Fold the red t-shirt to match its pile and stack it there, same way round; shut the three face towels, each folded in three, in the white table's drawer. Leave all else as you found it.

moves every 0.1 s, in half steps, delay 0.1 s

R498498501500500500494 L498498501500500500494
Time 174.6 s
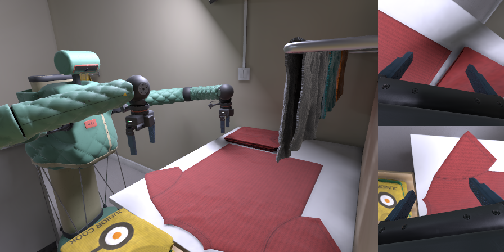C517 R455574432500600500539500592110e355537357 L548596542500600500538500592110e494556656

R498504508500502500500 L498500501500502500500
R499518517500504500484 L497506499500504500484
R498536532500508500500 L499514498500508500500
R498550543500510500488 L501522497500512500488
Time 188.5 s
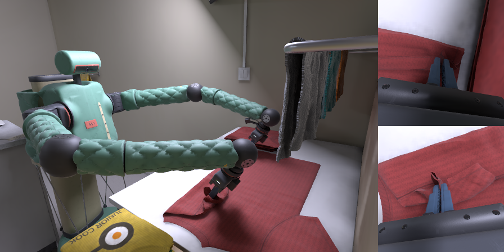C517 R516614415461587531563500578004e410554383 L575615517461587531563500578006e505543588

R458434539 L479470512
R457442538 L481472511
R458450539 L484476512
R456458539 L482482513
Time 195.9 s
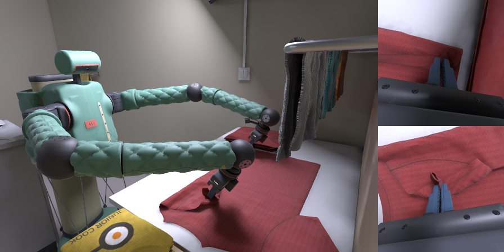C517 R515615414461587531563500578004e409555382 L575616517461587531563500578006e505544588

hold
hold
hold
R498498501500500500510 L497498502500500500503
R498498501500500500526 L498500501500500500521
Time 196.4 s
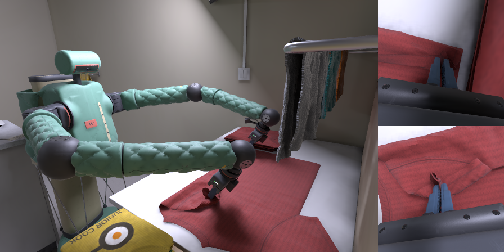C517 R515616414461587531563500578004e410556382 L575616517461587531563500578006e505544588

R500500500
R502498499500500500517 L502498499500500500519
R507488496 L507488496
R514472489500500500503 L514474489500500500505
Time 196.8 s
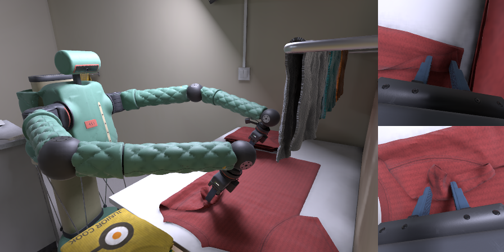C517 R515616414461587531563500578042e410556382 L575616517461587532563500578039e505544587

R524442478 L522446482
R529416475496502498500e542468538 L525422476498500497500e486498411
R524410481488506488500e523456523 L519418481491500489500e490478452
R510420489480510482500e500456504 L508428493484500482500e495468508
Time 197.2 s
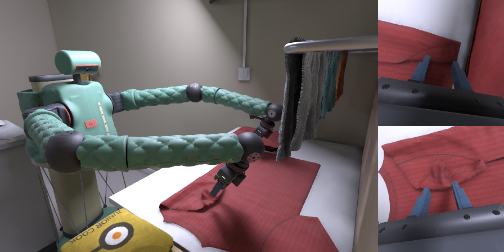C517 R521606410462587531563500577045e414551386 L580607513462587531563500578044e504542579

R503428493474514481500e486456497 L504436502481500476500
R503430498473514479500 L502438499480500475500
R504436495475514478500 L503446498479500477500
R503438493475514478500 L503448498479500477500
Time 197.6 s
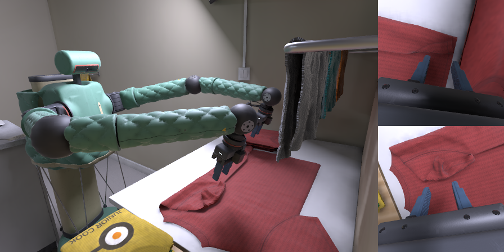C517 R522591408477595519570503571045e408539382 L581593511476595520563499578044e503530590

R500440493476514480500 L502448496479500477500
R497440495476514480500 L499450498479500477500e494480541
R497442495475514478500 L497452499478500476500
R494446494473514479500 L498456501480500475500
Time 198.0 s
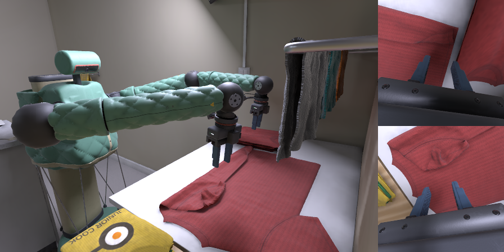C517 R523579406493600503578503563045e402531379 L582583510492600506563500577044e502523604

R494454494473514479500e489470502 L498462501481500476500
R497456495476512480500e490468503 L499468498480500479500
R497466495481510484500e498482504 L497476499482500483500
R496476498486508488500e502492503 L497484499487500487500
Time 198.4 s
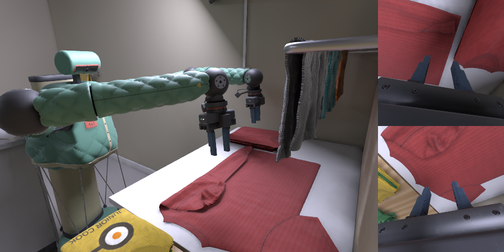C517 R522568405510598483584501554045e395521377 L582574510512599491563500578044e499519619

R497488499491504494500 L497492499493500492500
R497494499
hold
hold
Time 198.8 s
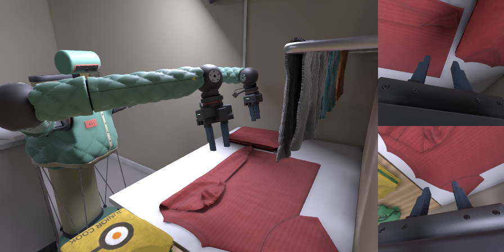C517 R522566404513596477586500552045e394520377 L582573510516598487563500578044e499519622

hold
hold
R497496502
R496496500
hold
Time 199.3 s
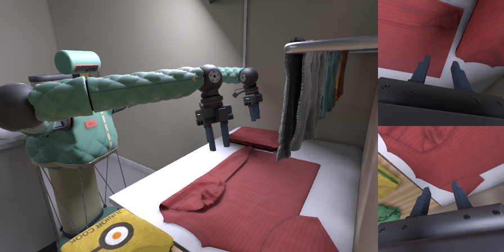C517 R522566404513597478586500552045e394520377 L582573510516598487563500578044e499519622

hold
hold
R498502504499500498500 L498500501500492500500
R498506504496498498500 L501504502499484503500
R499514505495494496500 L504508500500476504500
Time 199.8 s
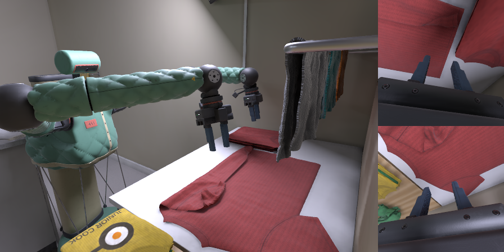C517 R522566404514596477586500552045e393520377 L582574510516598487562500579044e499519622

R499518505493492492500 L507514500500468504500
R499522505493492492500 L506516499500464504500e507510461
R499520505491492494500 L505516501499464505500e508510463
R499520505491492494500 L505512501499464505500e508512463
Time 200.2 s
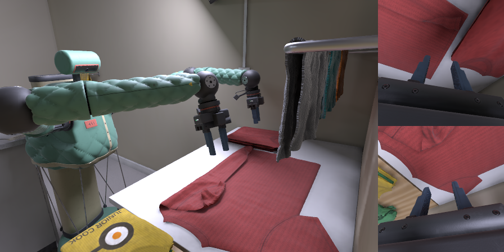C517 R522570405519595474583499556045e392522375 L584577510516598490544502590044e499519618

R497520507491492494500 L507514503500464504500
R499520505493492492500 L507516500500464504500
R500520507493492492500 L506514499500466504500
R499520505493492492500 L507514500499464505500
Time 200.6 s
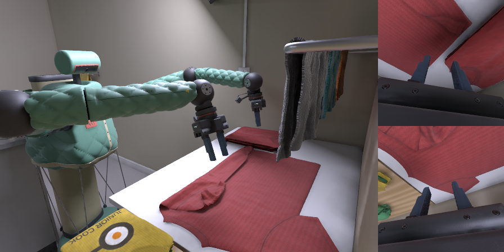C517 R522575406525592470580498561045e391524374 L585580510514599494519504598044e500520615

R497520507492492495500 L507512503499464505500e507516461
R499520505492492495500e511512503 L505514501499464505500e506514459
R498522508491492494500e511512503 L504512500500464504500
R499520505493492492500e510514501 L507514500500464504500
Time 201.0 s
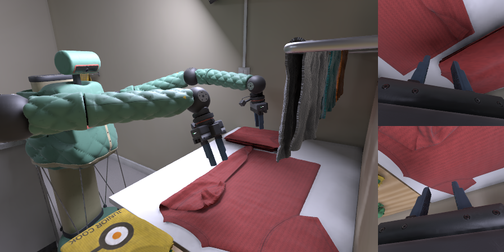C517 R522580408531589467576498565045e390525373 L587584510511599496493505600044e501520611

R498522508493492492500 L507516500500466504500
R499522505491492494500 L507516500499464505500
R500520507491492494500 L505516501499464505500
R500520507491492494500 L507514503500464504500
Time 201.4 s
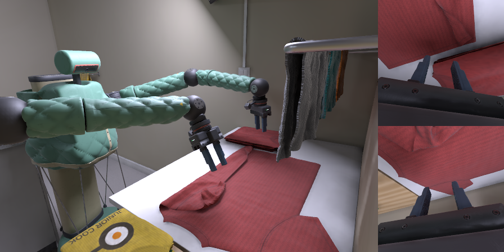C517 R522586409537585464572498570045e388527372 L589588509508600499467504594044e501522607

R500518507493492492500 L505514501500466504500
R498520508493492492500 L505514501500464504500
R497520507493492492500 L505516501499464505500e505522457
R500522507491492494500 L507516500498464504500
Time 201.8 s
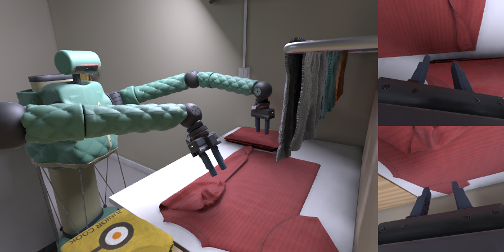C517 R522590410544581462568499574045e387529371 L591592509504600500444502583044e502525604

R499520505492494495500e511514503 L507512500499466503500
R499516505494494494500e512510504 L505510501500472504500
R498508504495496496500 L504508502499480503500
R498504504 L499504503498490501500
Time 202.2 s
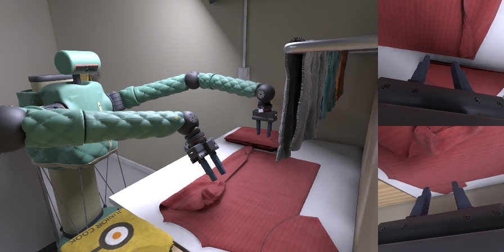C517 R522595411549577460564499577045e387531370 L592595509501600500426500567044e503526600

L499498503500496500500
hold
hold
hold
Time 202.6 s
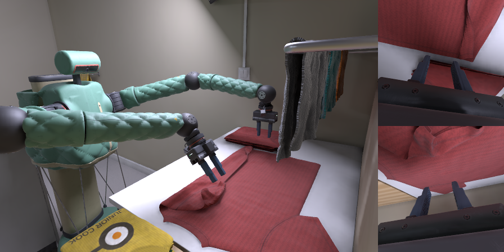C517 R522596411550577459563500577045e387531370 L593596509500600500422500563044e503526600

hold
hold
R500496500 L498498501
hold
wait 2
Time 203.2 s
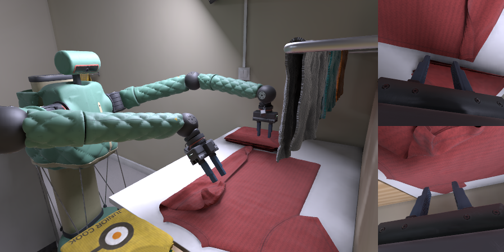C517 R523596411550577459563500577045e387531370 L593596509500600500422500563044e503527599

hold
L496496505
B501500500
L494498506 B503499500
R499498503 L492498507 B504499500
L491498508 B505498500
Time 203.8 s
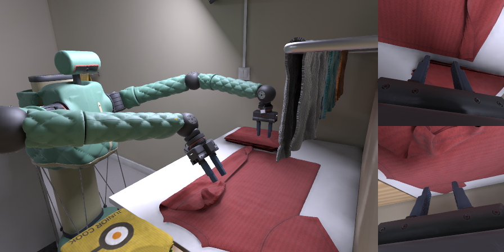C517 R523596411550577459563500577045e387531370 L593596509500600500422500563044e503526600

L487496510 B506498500
L486496511 B507498500
L487498513 B508498500
L485498514 B509497500
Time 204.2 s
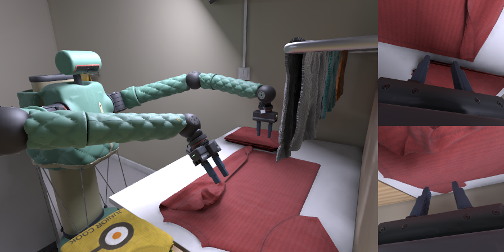C517 R525596409550577459563500577045e390531368 L593596509500600500422500563044e505526602

L483498515 B510497500
L480498514 B510497500
L480496517 B511497500
L478494518e500504504 B512496500
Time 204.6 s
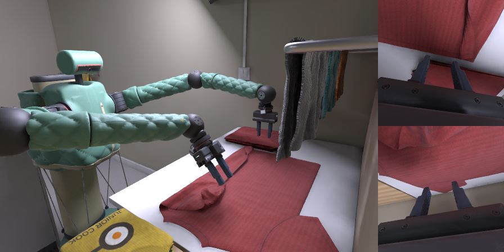C517 R528596406550577459563500577045e393531366 L593596509500600500422500563044e508525604

L477494521e500502507 B513496500
L476498519e502508508 B513496500
L475498520e502508511 B515496500
L476496522e500506512 B515495500
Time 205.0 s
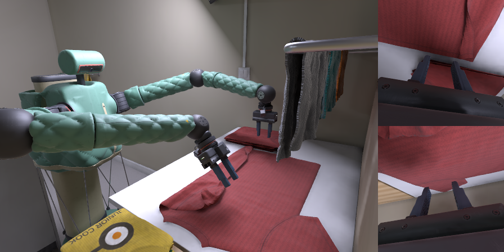C517 R532596403550577459563500577045e397531362 L593596509500600500422500563044e511523606

L476496522e500506512 B516495500
L473496521e500508512 B516495500
L471494522e499506514 B516496500
L472498524e499506514 B516495500
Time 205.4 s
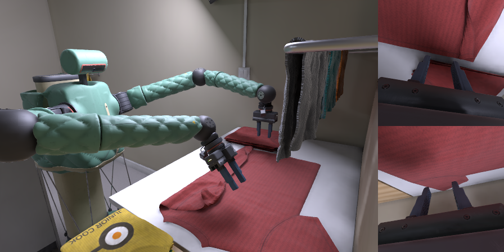C517 R538596399550577459563500577045e402531358 L593596509500600500422500563044e515521609

L473498525 B517495500
L471498525 B517495500
L471498522 B517495500
L472496524 B517495500
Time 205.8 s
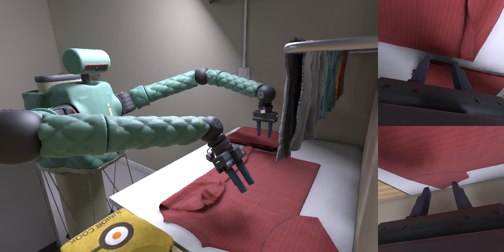C517 R543596394550577459563500577045e408531353 L593596509500600500422500563044e519520612

L471494522 B517495500
L471496525 B517495500
L471498522e497502511 B517495501
L472498524e497502511 B517495500
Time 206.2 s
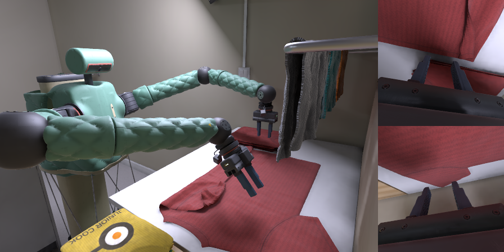C517 R550596389550577459563500577045e415531347 L593596509500600500422500563044e523519615

L473496521e497504511 B516495500
L473496521e499506510 B516495500
L473496521 B516495500
L475496520 B515495500
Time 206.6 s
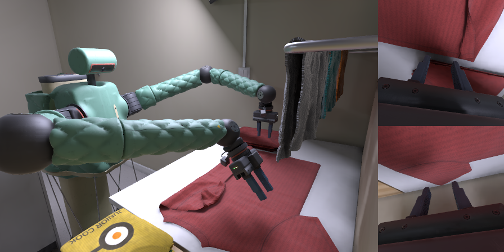C517 R555596385550577459563500578045e421531343 L593596510500600500422500563044e526519616

L476498519 B514496500
L476496519 B514496500
L476496519 B513496500
L477496516 B513496500
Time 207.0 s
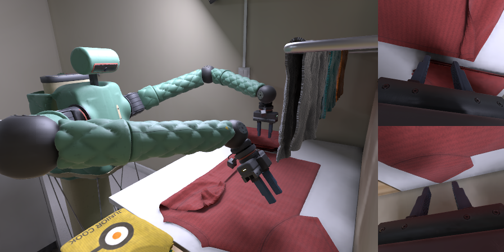C517 R560596381550577459563500577045e424531340 L593596509500600500422500563044e528519617

L479496515 B512497500
L480496514 B511497500
L483498515e500502500 B510497500
L484496512 B509497500
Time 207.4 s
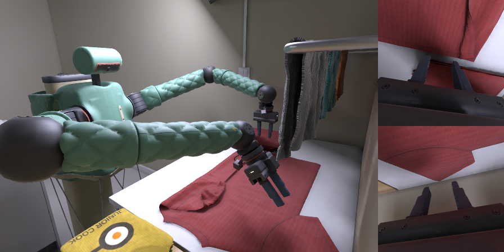C517 R564596378550577459563500578045e429531337 L594596509500600500422500563044e531519619

L485496509 B508498500
L487496510 B507498500
L489496509 B506498500
L490498506 B505498500
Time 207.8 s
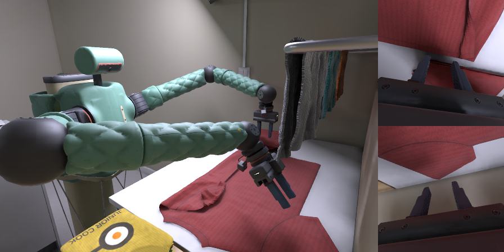C517 R567596375550577459563500577045e432531334 L594596509500600500422500563044e532519619

L490496503 B504499500
L493496504 B503499500
L495496503
hold
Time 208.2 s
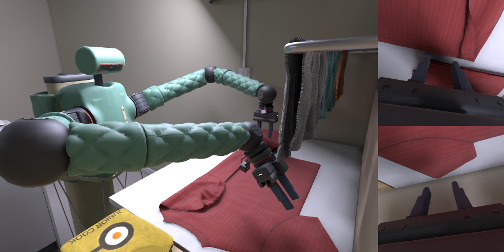C517 R568596374550577459563500577045e433531333 L594596509500600500422500563044e533519619

hold
hold
hold
hold
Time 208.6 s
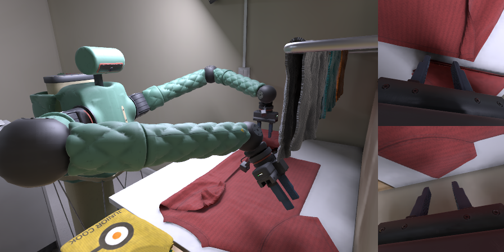C517 R568596374550577459563500577045e433531333 L593596509500600500422500563044e533519619

R497506499 L506506494504500495500
R499514498 L516516488511500491500
R501524495 L528526476518500484500
R504530491 L538532470524500481497
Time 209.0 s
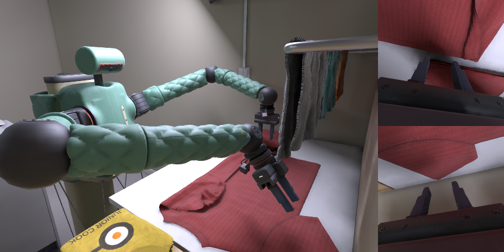C517 R568598374550577459563500577045e433532333 L596599508504600505422500563044e534519616

R507534489 L544534464526500477500e533492396
R509532488 L547532465524500478500e531494393
R511526487 L547528465524500478500e530508395
R513524487 L548526464526500477500e533534400
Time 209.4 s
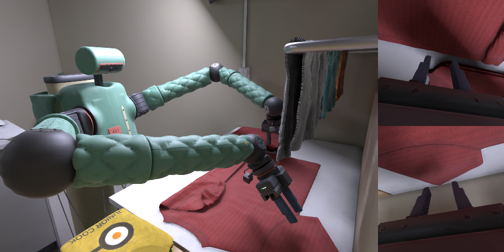C517 R570606372550577459563500577045e435536333 L606606501518596523422500563041e539516599

R516524488 L551526460526502477500e532540394
R518520484 L552524459524500478500e524530389
R520516483 L555518455517500482500e520526390
R521514480 L556514454512500488500e516532399
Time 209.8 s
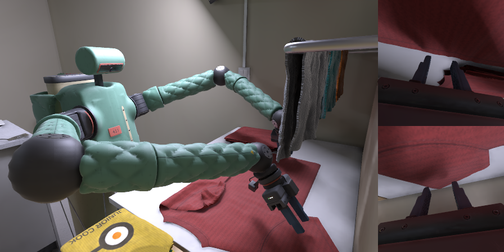C517 R575611368550577459563500577045e437539334 L617612493531586539422500563041e545520580

R526512477 L559510455e514540407
R530510472 L560510452e512546408
R533510473 L563510450e511554407
R531512474 L559510450e507554407
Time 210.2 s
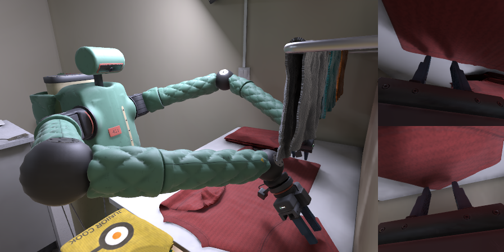C517 R581614363550577459563500577045e440541335 L630615482534584543422500563041e547524563

R525514480 L548510459e504552418
R515510486 L535506472e501544436
R507502496 L516502488
hold
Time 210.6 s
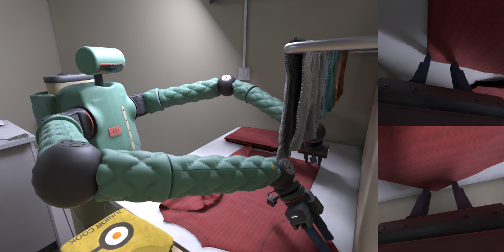C517 R586618359550577459563500577045e443543337 L640618474534584543422500563041e548531550

hold
hold
R498502501 L499504503
R498508501 L499508503
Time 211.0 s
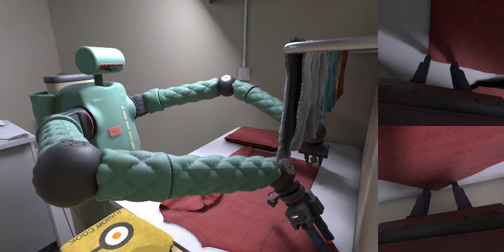C517 R586617359550577459563500577045e443544337 L640618474534584542422500563041e548531549

R499512503 L498510501
R499508503 L498508501
R499506503 L498506501500500500497
L499506503500500500496
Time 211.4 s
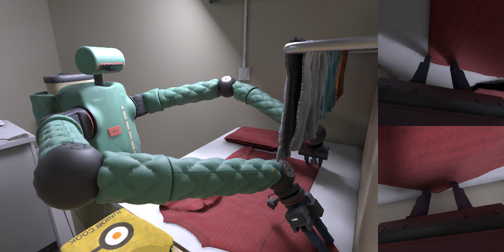C517 R586619359550576459563500577044e443545337 L640619474535584542422500563041e549533549

L499506503500500500509
hold
hold
hold
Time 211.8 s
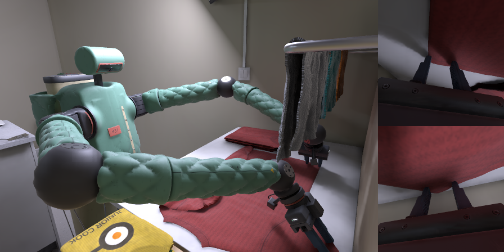C517 R586619359550576459563500577045e443545337 L640619474535584543422500563040e549533548

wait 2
R499506503501500502495 L498504504498500501496
R499506503500500500490 L495504508498500501492
L495506508
R499506503501500502490 L495504508500500500496
Re515506510 L492504507
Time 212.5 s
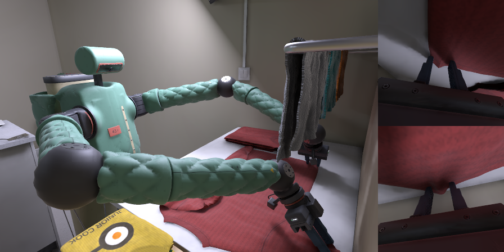C517 R586619359550576459563500577035e443545337 L640619475534584542422500563032e549533549

R498506501501500502494 L492506507500500500496
L494504509
R498506501500500500495 L495504508498500501495
L495506508
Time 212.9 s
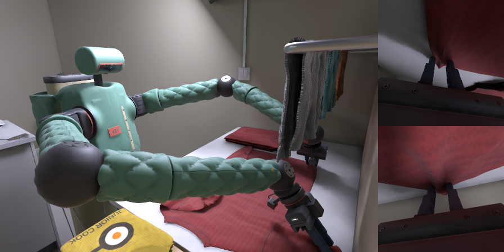C517 R586619359550576459563500577025e444544337 L639619475535583543422500563023e549532550

R498506501501500502494 L494506509500500500496
L494504509
R499506503501500502493 L494504509498500501493
R498506501500500500493 L494506509498500501493
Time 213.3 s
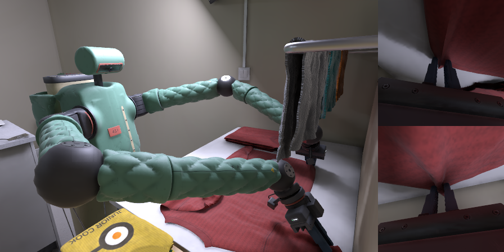C517 R586619359550576459563500577014e444544337 L638619476535583543422500563014e549532551

R498506501500500500495 L494506509
L495506508
hold
hold
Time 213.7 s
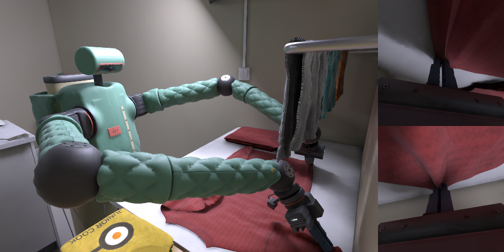C517 R586619359550576459564499577004e443544337 L637619477535584542423501563006e549532553

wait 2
R491498508 L496500505497502499500
R482488516 L492494507493504497500
R471474525 L491486508489508493500e500492523
R463462532 L490478511487510489500
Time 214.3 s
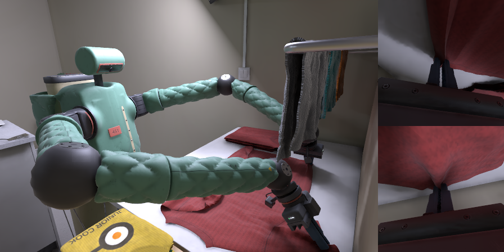C517 R584618361550577459563500577004e442544337 L636619477537584539424504565006e549531555

R458456535 L487474510485510490500
R459458536e495486499 L487476510485510490500
R461458535e496480500 L490480511486510492495
R461460533 L490482511485508495500
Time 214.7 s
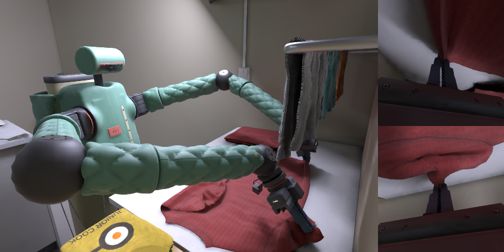C517 R574609368550576459563499577004e437538334 L634614479547584526431517570005e547525569

R461462533 L488484512486506497500
R461462535 L487484513486506497500
R459464536 L486484511487506494500
R458466535e496486500 L486484511487506494500
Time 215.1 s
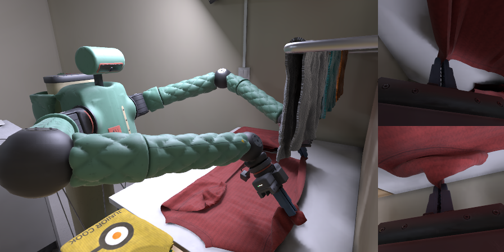C517 R567603374550576459563499577004e433535333 L632612481550585517434525571004e546524577

R456470536e497482502 L485486514485508495500
R456472539 L483486515484508496500
R454476540 L481488519482506494500
R452478541 L480488517481506495500
